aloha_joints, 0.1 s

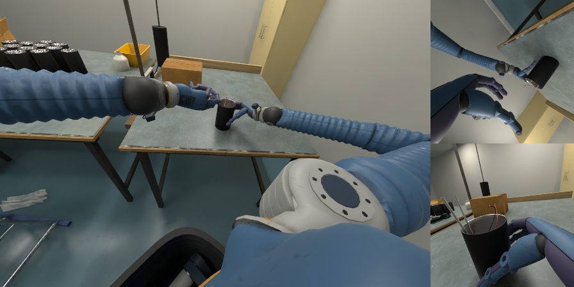R joints 100 123 -107 129 -142 11 -76, 471 -637 70, 64 52 -57, 70 -70 15, 101, tips 15 -20 140, 23 98 142, 6 95 142, -11 90 138. L joints 110 7 -94 116 29 -14 -28, 467 -423 275, 51 -86 -7, 84 48 26, 67, tips 15 -1 143, 24 -83 142, 6 -83 142, -9 -31 70. Torso joints 222. Camera 120 -70 504, 41 -58 -70, -74 -66 12
[1.924, 0.115, -1.643, 2.029, 0.506, -0.239, -0.491, 0.58, 0.015, -0.001, 0.143, 0.024, -0.083, 0.142, 0.006, -0.083, 0.142, -0.009, -0.031, 0.070, 1.738, 2.143, -1.864, 2.250, -2.485, 0.197, -1.330, 0.87, 0.015, -0.020, 0.140, 0.023, 0.098, 0.142, 0.006, 0.095, 0.142, -0.011, 0.090, 0.138, 0.222]

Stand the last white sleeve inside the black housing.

[1.944, 0.161, -1.648, 2.063, 0.517, -0.224, -0.487, 0.73, 0.015, 0.009, 0.141, 0.024, -0.092, 0.142, 0.006, -0.092, 0.142, -0.009, -0.031, 0.070, 1.737, 2.142, -1.864, 2.249, -2.485, 0.197, -1.330, 1.00, 0.015, -0.026, 0.139, 0.023, 0.108, 0.142, 0.006, 0.108, 0.142, -0.011, 0.108, 0.138, 0.222]
